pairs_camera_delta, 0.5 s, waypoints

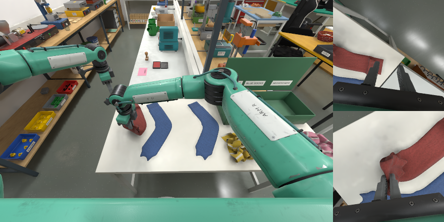R -186 77 667, -1 66 75, 20 -74 65, 7. L -324 -128 738, 0 65 76, -44 -68 59, 40. Base. Head 0 49. Camera 631, 0 -66 -75

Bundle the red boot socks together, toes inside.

R: position x=-1 y=-48 z=+27 rotation rx=-2.9 ry=-11.2 rz=-12.7 grip=+1 | L: position x=+0 y=+0 z=+0 rotation rx=+0.0 ry=-0.1 rz=+0.0 | base forward=+0 left=+0 turn_left=+0.0
